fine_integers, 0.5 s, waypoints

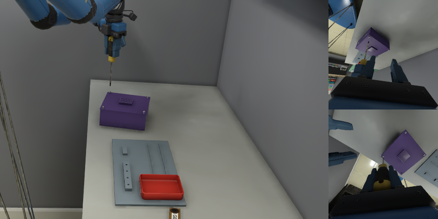R 526 242 243, 2 2 -100, 33 -94 -1, 33. L 588 329 247, 11 -59 -80, 99 7 9, 44. Base. Camera -185 -1236 735, 51 76 -40, 85 -51 11
52584,24215,24330,-30779,-5288,-442,3255,58799,32881,24663,17837,18575,-4917,4420,0,0,0

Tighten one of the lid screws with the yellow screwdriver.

52584,24215,23530,-30424,-7041,-407,0,58728,32820,24674,17834,18573,-4919,4420,-5,-2,3
